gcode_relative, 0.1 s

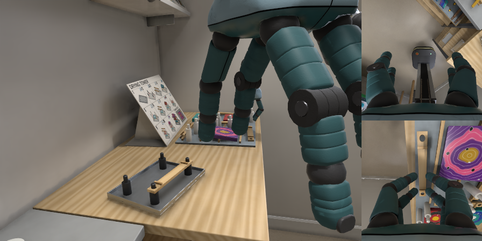R -21 -701 87, 0 0 -100, 83 -55 0, 14, tips 18 -15 131, 19 15 131, -19 15 131, -19 -16 131. L 497 40 303, 0 0 -100, 0 -100 0, 112, tips 19 66 131, 19 -66 131, -19 -66 131, -19 66 131. Base. Camera 612 177 372, -32 -91 -26, -94 35 -6

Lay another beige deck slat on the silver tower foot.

T1 G91 G1 X0.9 Y-0.8 Z-10.6 A0.0 B0.0 C0.0 S14.6
